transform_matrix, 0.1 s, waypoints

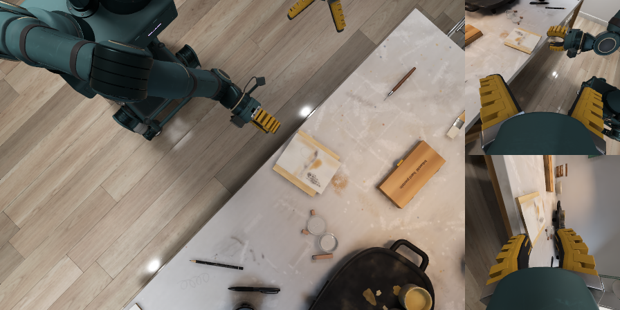R 627 123 78, 95 16 -28, 27 4 96, 40. L 530 366 199, 40 -71 -57, -89 -45 -7, 87. Camera 660 -67 977, -6 6 -100, 72 70 0
right matrix: -0.161 0.273 0.948 0.627 0.987 0.042 0.155 0.123 0.002 0.961 -0.277 0.078; gripper: 0.040
left matrix: 0.211 -0.890 0.405 0.530 -0.535 -0.452 -0.714 0.366 0.818 -0.066 -0.571 0.199; gripper: 0.087

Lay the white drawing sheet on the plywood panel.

right matrix: -0.156 0.258 0.953 0.620 0.988 0.043 0.150 0.121 -0.003 0.965 -0.262 0.112; gripper: 0.070
left matrix: 0.211 -0.889 0.405 0.529 -0.535 -0.452 -0.714 0.366 0.818 -0.066 -0.571 0.199
